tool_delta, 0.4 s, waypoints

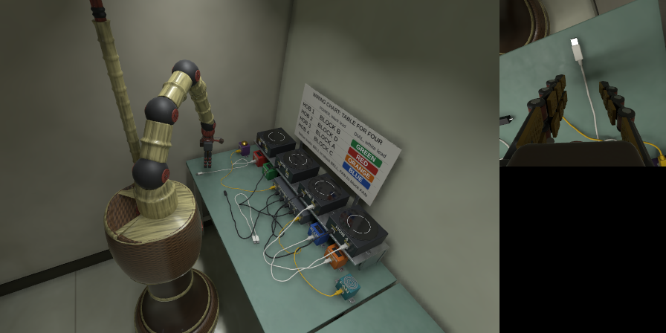R -194 1067 1258, -5 100 -1, -14 0 99, 50. Base. Camera 1164, 4 65 76, 100 -7 0

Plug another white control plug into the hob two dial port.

R534495522502500474500 B500500500
